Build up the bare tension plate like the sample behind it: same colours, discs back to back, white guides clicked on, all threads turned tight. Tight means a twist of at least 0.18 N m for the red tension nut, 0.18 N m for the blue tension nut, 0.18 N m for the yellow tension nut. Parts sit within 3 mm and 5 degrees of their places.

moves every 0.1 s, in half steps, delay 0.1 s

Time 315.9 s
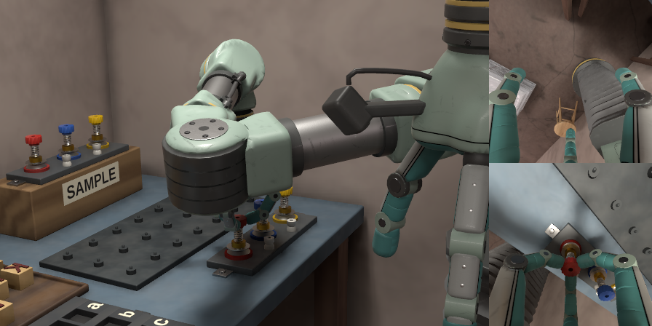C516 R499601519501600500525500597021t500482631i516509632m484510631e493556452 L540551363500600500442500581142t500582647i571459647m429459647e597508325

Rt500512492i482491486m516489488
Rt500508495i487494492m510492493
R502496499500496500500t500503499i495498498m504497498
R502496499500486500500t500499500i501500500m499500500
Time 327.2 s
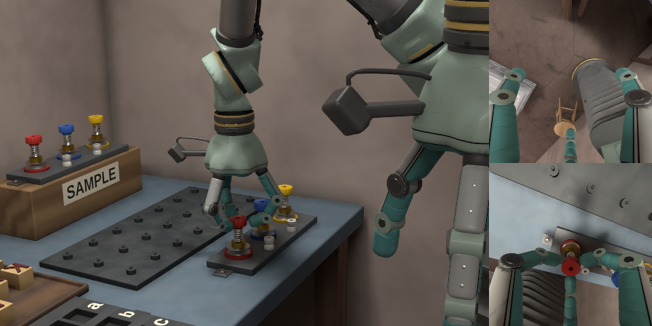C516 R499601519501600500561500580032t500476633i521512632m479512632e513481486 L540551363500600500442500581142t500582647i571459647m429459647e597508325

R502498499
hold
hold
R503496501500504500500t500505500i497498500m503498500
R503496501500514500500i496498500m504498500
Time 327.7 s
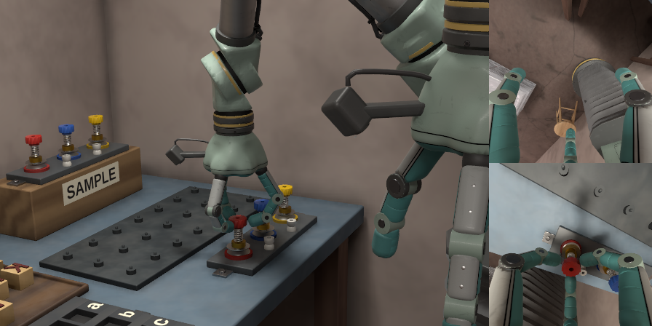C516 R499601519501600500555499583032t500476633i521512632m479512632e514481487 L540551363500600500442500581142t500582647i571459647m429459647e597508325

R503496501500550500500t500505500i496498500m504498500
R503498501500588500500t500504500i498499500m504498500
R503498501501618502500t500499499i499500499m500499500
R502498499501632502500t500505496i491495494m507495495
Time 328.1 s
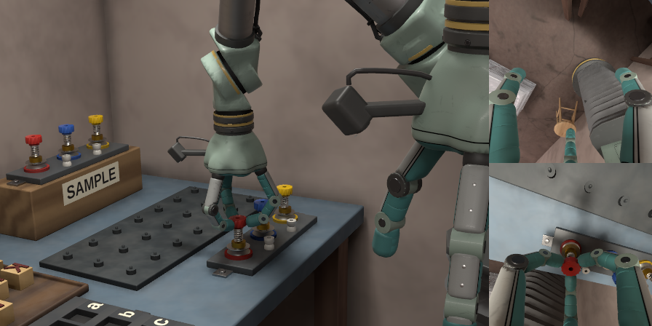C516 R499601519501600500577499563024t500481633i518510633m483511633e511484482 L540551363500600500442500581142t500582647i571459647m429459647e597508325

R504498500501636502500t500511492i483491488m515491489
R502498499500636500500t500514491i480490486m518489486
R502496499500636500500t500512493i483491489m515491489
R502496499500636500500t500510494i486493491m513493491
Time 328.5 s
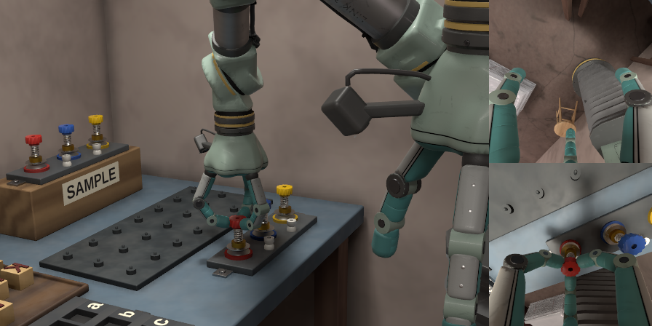C516 R499601519501600499600499504021t500481632i517509632m484509631e506490473 L540551363500600500442500581142t500582647i571459647m429459647e597508325

R504496498501638502500
R504496498501638502500
R504496500500638500500
R504496500500638500500t500511493i485492489m514492490
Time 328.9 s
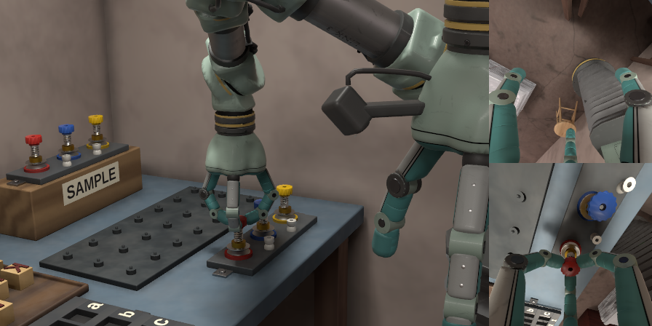C516 R498601519500600499575500434022t500481632i517509632m484509631e501500464 L540551363500600500442500581142t500582647i571459647m429459647e597508325

R504496500500638500500t500510494i486493490m513493491e482564458
R504496498502636499500t500511493i484492489m515491489
R504496498500636500500t500513492i482490487m517490487
R504496498500638500500t500515490i481489484m519490485
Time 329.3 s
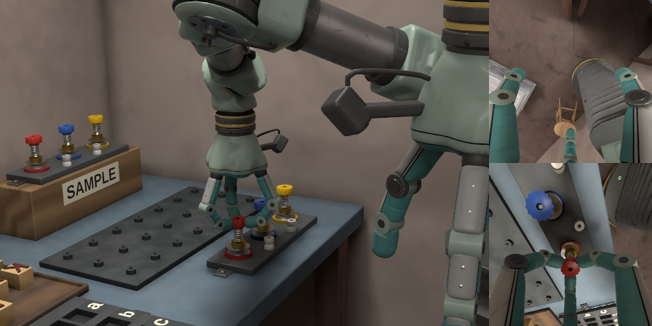C516 R498601519499600500509500400021t500481632i516509632m484509631e498510457 L540551363500600500442500581142t500582647i571459647m429459647e597508325

R504496498500638500500i481489485e487566471
R504496498500632500500
R504496500500596500500
hold
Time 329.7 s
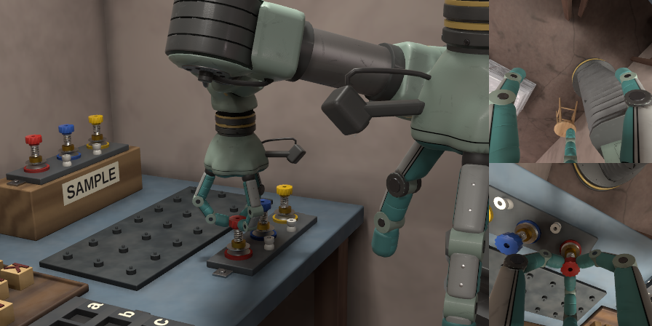C516 R498601519499600500433500426021t500481632i516509632m484509631e495522452 L540551363500600500442500581142t500582647i571459647m429459647e597508325

hold
hold
R504496498499502498500
hold
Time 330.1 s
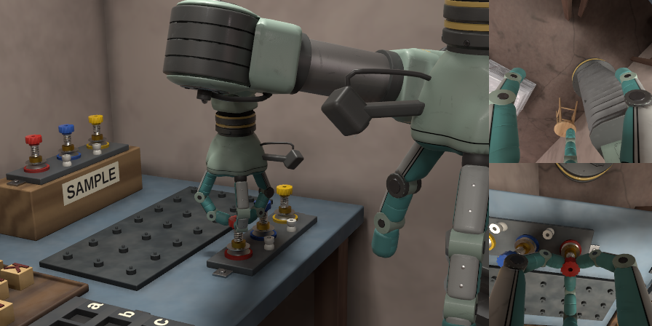C516 R498601519499600501422500437021t500481632i516509632m484509631e495523452 L540551363500600500442500581142t500582647i571459647m429459647e597508325

hold
hold
R504496498500544500500
R504496498500590500500
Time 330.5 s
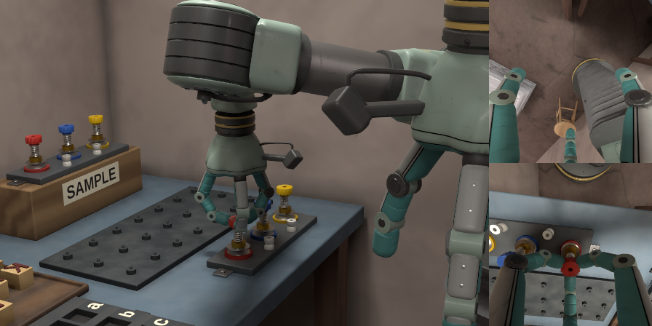C516 R498601519500600500422500438021t500481632i516509632m483509631e495524452 L540551363500600500442500581142t500582647i571459647m429459647e597508325

R504496498500628500500e493560483
R504496498500642500500
R504496498500648500500
R504496498500642500500
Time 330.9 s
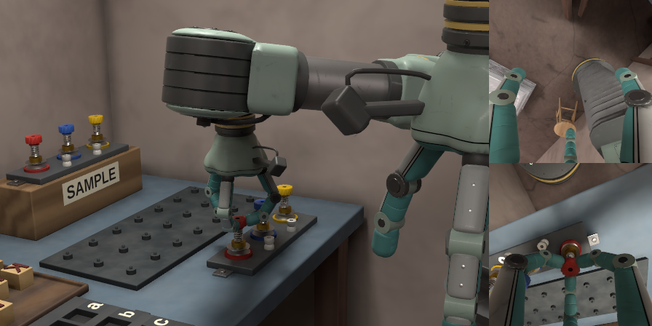C516 R498601519500600501401500490021t500481632i516508632m484509631e494531450 L540551363500600500442500581142t500582647i571459647m429459647e597508325

R504496498500606500500
hold
hold
hold
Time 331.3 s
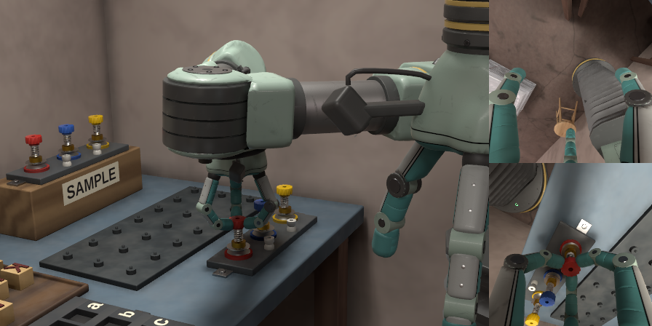C516 R499601519500600501414500551021t500482632i518507632m485511631e493541449 L540551363500600500442500581142t500582647i571459647m429459647e597508325

Rt500514491i479492485m517486485
hold
R503496496498506501500
R503496496498534501500
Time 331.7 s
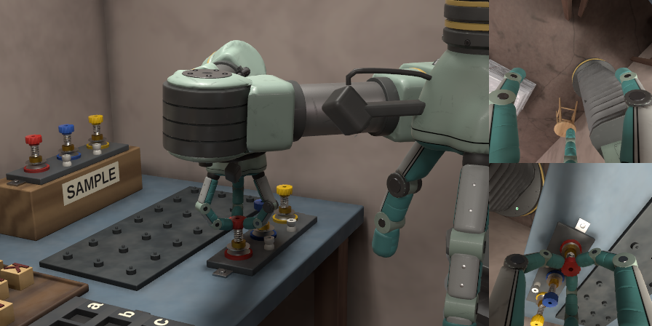C516 R499601519500600501415500553021t500482632i517507632m485511631e493541449 L540551363500600500442500581142t500582647i571459647m429459647e597508325

R503496496498568501500e500526500
R504496498500594500500
R504496498500600500500i478493485
R502496499500576500500
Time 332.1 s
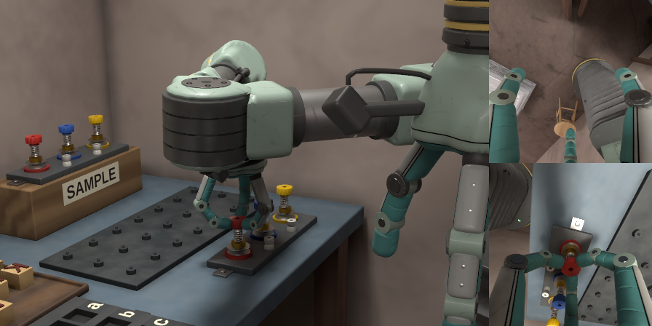C516 R499601519500600501433500574021t500482632i518507632m485511631e493545450 L540551363500600500442500581142t500582647i571459647m429459647e597508325

Ri478493484m516484484
R502496499498520501500
hold
Ri477495484m515482484
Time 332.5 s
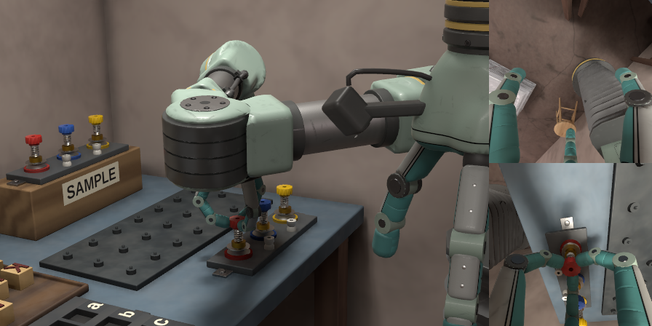C516 R499601519501600501460500592022t500482632i518506632m486513631e493549450 L540551363500600500442500581142t500582647i571459647m429459647e597508325

hold
R502496499500510500500
R502496499500548500500i476496484m515481484
R502496499500584500500e502538499
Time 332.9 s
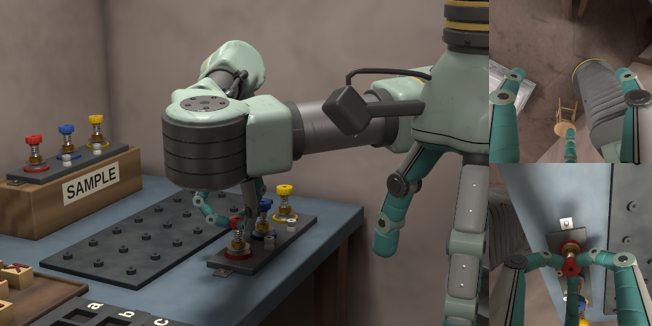C516 R499601519501600501463500593022t500482632i518506632m486513631e493549450 L540551363500600500442500581142t500582647i571459647m429459647e597508325

R504496498500580500500
R504496500498554501500i476499485m515479483
hold
Ri476501485m515478482
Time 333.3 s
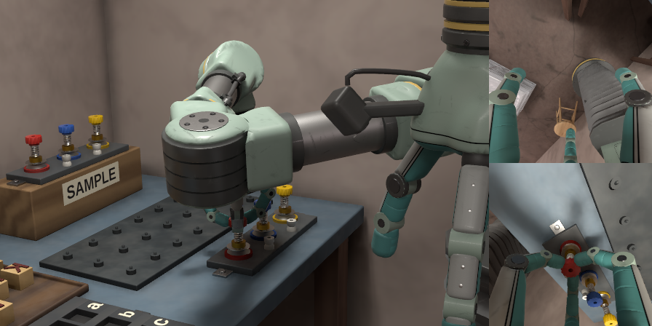C516 R498601519501600500500500600021t500483631i518504631m485512631e493554451 L540551363500600500442500581142t500582647i571459647m429459647e597508325

R504496500501504502500
hold
hold
R504496500500548500500
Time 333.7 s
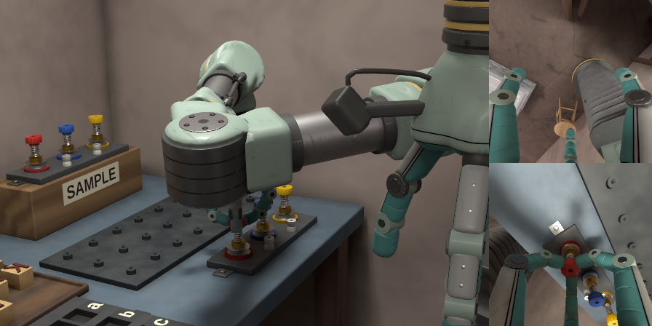C516 R498601519500600500501500600021t500482631i516508631m484511631e493554451 L540551363500600500442500581142t500582647i571459647m429459647e597508325

R504496500500586500500
R504496500500586500500m515480483
hold
hold
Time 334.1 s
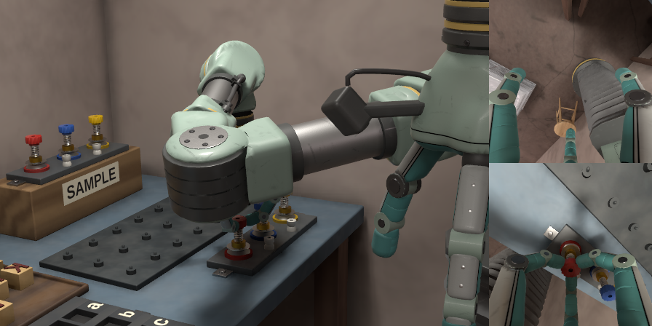C516 R498601519500600500535500594021t500482631i516508631m484511631e493558452 L540551363500600500442500581142t500582647i571459647m429459647e597508325

hold
R504496500500506500500
hold
hold
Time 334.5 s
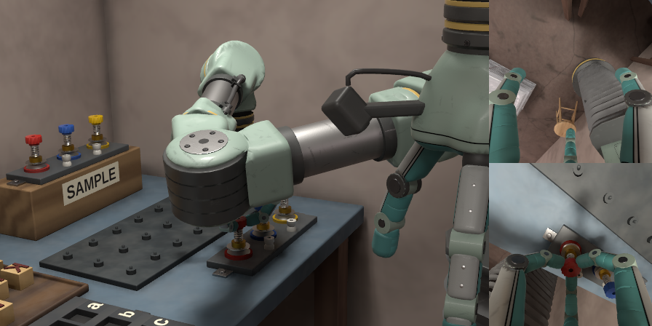C516 R498601519500600500541500591021t500482631i516508631m484511631e493560452 L540551363500600500442500581142t500582647i571459647m429459647e597508325

Rt500510494i483495489m514486487
Rt500503498i493499497m505494497
Rt500499500i500501500m499500500
Rt500498500i500502500m498501500
Rt500497500i501503500m496501500
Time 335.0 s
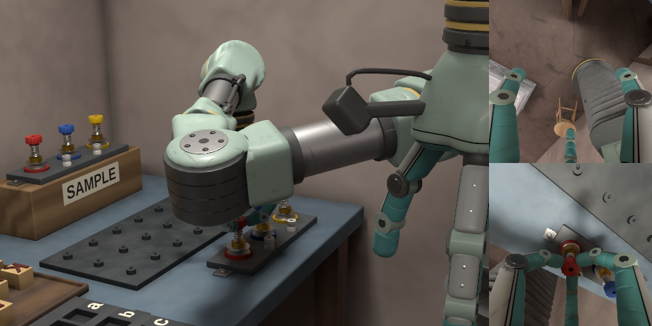C516 R499601519501600500542500591023t500481632i519507632m485512632e493560452 L540551363500600500442500581142t500582647i571459647m429459647e597508325

Rt500497500i502503500m496501500
Rt500497500
hold
Ri501502500m499500500
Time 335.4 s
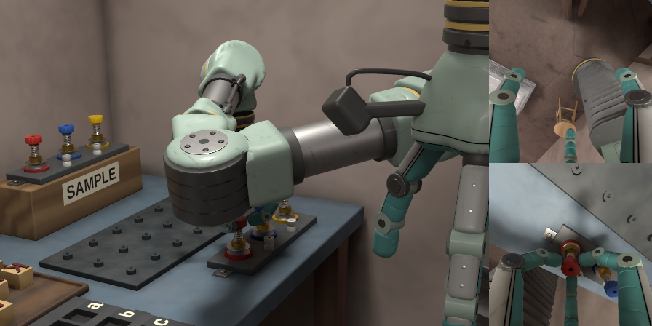C516 R499601519501600500542500591031t500477632i521510632m480513632e493560452 L540551363500600500442500581142t500582647i571459647m429459647e597508325

Rt500499500m499499500
R502494499
R502482499
R502468499500496500500t500499501m499500501
R503454501500474500500
R503446501500448500500e498422488
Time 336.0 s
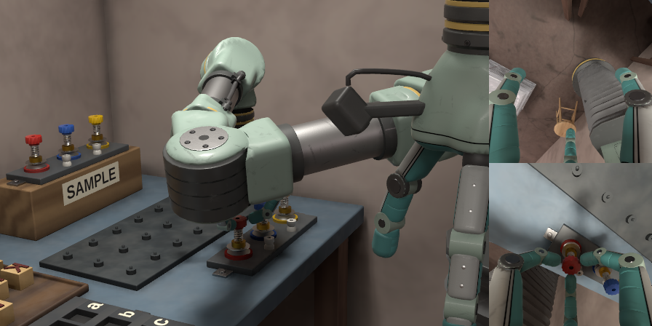C516 R499599519501600500541500591033t500475632i522512632m479512632e492556452 L540551363500600500442500581142t500582647i571459647m429459647e597508325

R504442503500420500500
R505442504500400500500
R507446512500388500500
R510450519500384500500
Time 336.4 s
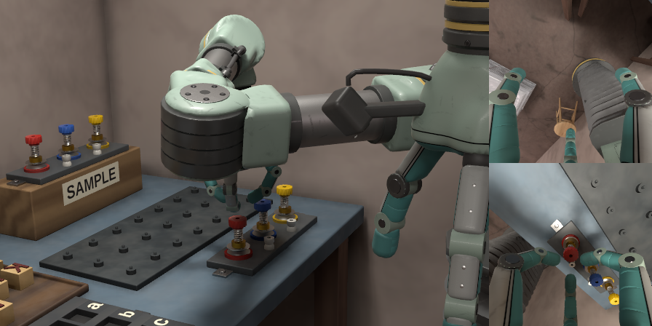C516 R499591519501600500507500600034t500475633i522512632m479512633e492544451 L540551363500600500442500581142t500582647i571459647m429459647e597508325

R513458529500382500500e509398518
R517462536500380500500
R517468541500380500500
R518470542501380502500
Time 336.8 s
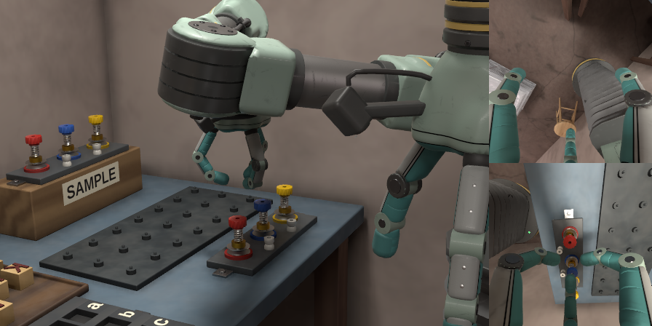C516 R501584524501600500439500579034t500475633i522512632m479512633e494523456 L540551363500600500442500581142t500582647i571459647m429459647e597508325

R518472542500380500500e520406541
R518472542500380500500e526404543
R519472544500380500500e530404547
R519472544501382502500e536408549
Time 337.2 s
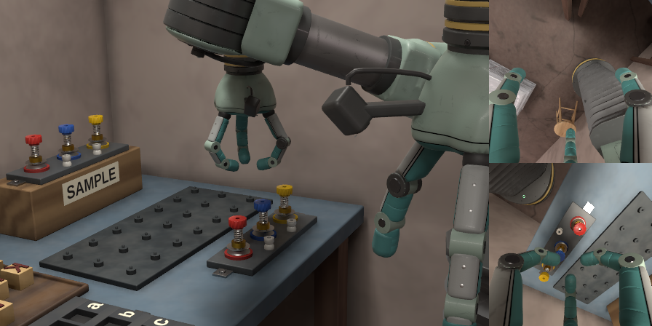C516 R503580531500600500403500525034t500475633i522512632m479512633e497507464 L540551363500600500442500581142t500582647i571459647m429459647e597508325

R520474541501386502500e538414550
R517476536500396500500e539422547
R512480527502422499500
R509486518502450499500
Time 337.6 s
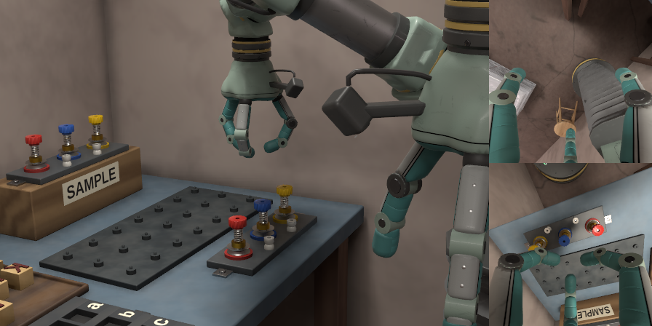C516 R505576536499600500405499470034t500475633i522512632m479512633e502497470 L540551363500600500442500581142t500582647i571459647m429459647e597508325

hold
hold
hold
hold
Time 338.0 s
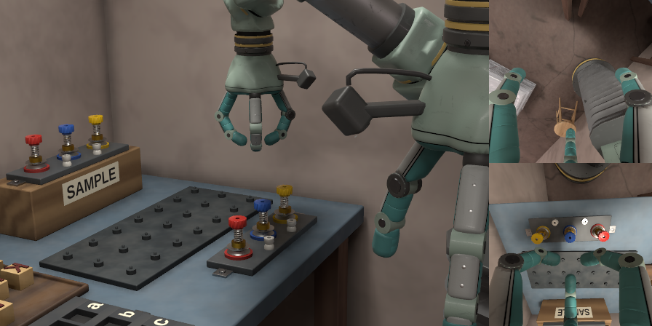C516 R506575539500600501413500450034t500475633i522512632m479512633e505492473 L540551363500600500442500581142t500582647i571459647m429459647e597508325

hold
hold
hold
hold
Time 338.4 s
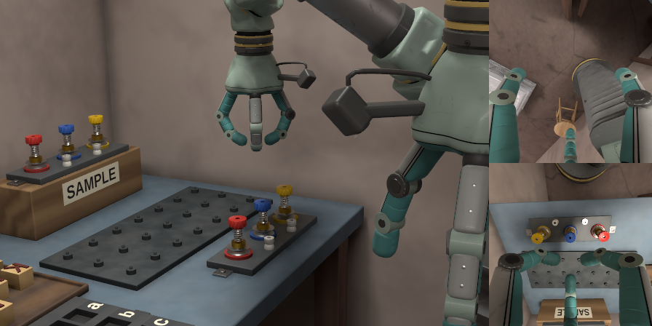C516 R506575539500600501413500450034t500475633i522512632m479512633e505492473 L540551363500600500442500581142t500582647i571459647m429459647e597508325

hold
hold
hold
hold
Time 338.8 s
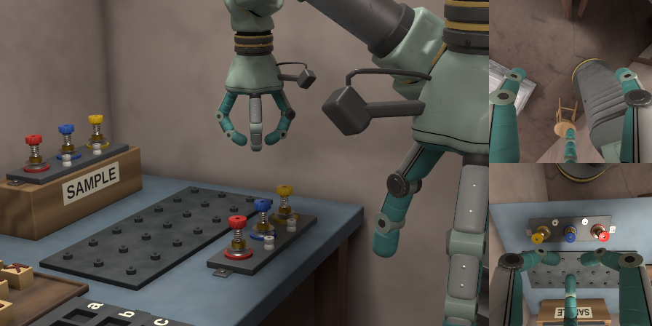C516 R506575539500600501413500450034t500475633i522512632m479512633e505492473 L540551363500600500442500581142t500582647i571459647m429459647e597508325

done
